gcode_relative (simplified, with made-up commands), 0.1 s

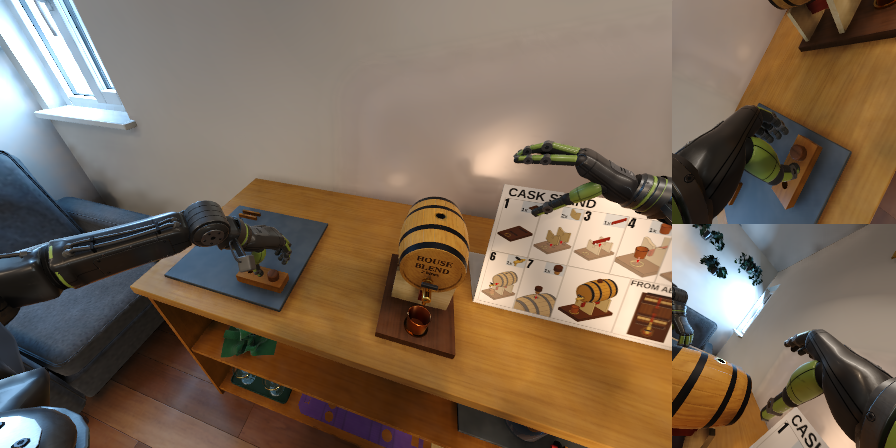R 644 -193 318, 24 78 -57, 18 55 82, 96, tips 15 -13 123, 21 106 124, 4 107 125, -13 106 121, -27 102 104. L 472 316 93, 7 12 -99, -87 50 0, 49, tips 15 -15 124, 21 -79 125, 4 -79 126, -12 -79 122, -27 -80 109. Base. Head 18 39. Camera 105 27 576, 74 25 -63, 31 -95 0

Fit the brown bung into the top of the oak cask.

T2 G91 G1 X0.4 Y1.0 Z-10.4 A0.6 B-0.2 C-0.5 S41.1
T2 M100 (thumb) 0.0 -1.4 0.0
T2 M100 (index) 0.0 2.6 0.0
T2 M100 (middle) 0.0 2.5 0.0
T2 M100 (ring) 0.0 2.5 0.0
T2 M100 (little) 0.0 3.1 0.0
